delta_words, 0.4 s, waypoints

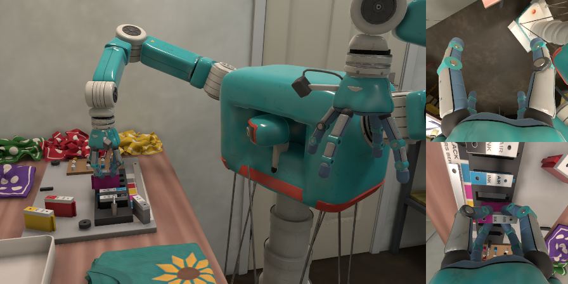R -280 393 949, 0 100 0, -91 0 41, 25, tips 0 -19 122, 18 0 122, 0 19 122, -19 0 122. L 216 187 524, 0 100 -1, -64 1 77, 126, tips 0 73 123, 73 0 123, 0 -73 123, -73 0 123. Base. Camera 488, 1 30 95, 100 -3 0

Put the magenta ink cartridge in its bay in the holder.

R right 18 down 5 near 8 cw 5 close 15t500509496i485500492m500486493r515500493 L down 1 tipaway 1 B499500500
